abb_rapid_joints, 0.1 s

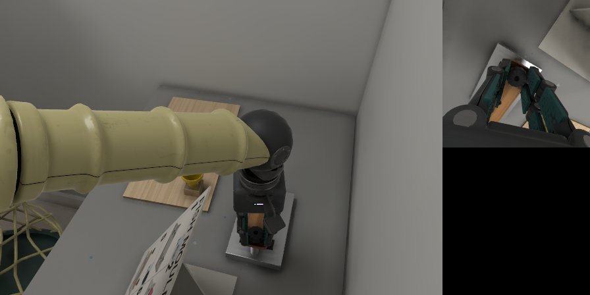R joints 123 34 36 86 123 61 127, 848 -292 95, 1 2 -100, -99 10 -1, 28. Torso joints 613. Camera 772 -683 711, 3 70 -71, 100 -7 -2
MoveAbsJ [122.6,33.8,36.4,86.3,123.4,61.1,126.6], vmax, fine, tool0;
g_MoveTo 28.1;
Set_torso [613.3];

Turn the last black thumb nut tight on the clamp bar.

MoveAbsJ [122.5,33.8,36.5,86.3,123.4,61.2,126.0], vmax, fine, tool0;
g_MoveTo 15.7;
